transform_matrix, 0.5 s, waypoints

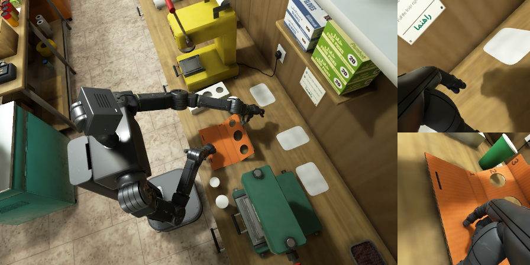R 400 11 22, 3 -8 -100, 79 61 -3, 46, tips 13 -2 104, 14 77 106, 5 36 62, -9 34 56, -18 33 50. L 714 86 97, 11 -1 -99, -99 3 -11, 78, tips 12 6 105, 20 -84 106, 5 -85 105, -8 -34 56, -18 -33 50. Base. Camera 340 -456 1257, 3 45 -89, 94 -32 -12
right matrix: -0.610 0.792 0.026 0.400 0.788 0.610 -0.080 0.011 -0.080 -0.028 -0.996 0.022; gripper: 0.046; thumb: 0.013 -0.002 0.104; index: 0.014 0.077 0.106; middle: 0.005 0.036 0.062; ring: -0.009 0.034 0.056; little: -0.018 0.033 0.050
left matrix: -0.030 -0.994 0.109 0.714 -1.000 0.029 -0.007 0.086 0.004 -0.109 -0.994 0.097; gripper: 0.078; thumb: 0.012 0.006 0.105; index: 0.020 -0.084 0.106; middle: 0.005 -0.085 0.105; ring: -0.008 -0.034 0.056; little: -0.018 -0.033 0.050
base: 0.000 0.000 0.000

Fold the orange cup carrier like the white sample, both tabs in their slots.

right matrix: -0.736 0.622 0.268 0.391 0.561 0.781 -0.272 0.025 -0.379 -0.050 -0.924 0.025; gripper: 0.048; index: 0.013 0.080 0.105; middle: 0.005 0.037 0.061; ring: -0.009 0.034 0.055; little: -0.018 0.033 0.049
left matrix: -0.030 -0.995 0.100 0.708 -1.000 0.030 -0.003 0.086 0.000 -0.100 -0.995 0.090; gripper: 0.079; index: 0.020 -0.085 0.106; ring: -0.008 -0.034 0.055; little: -0.018 -0.033 0.051
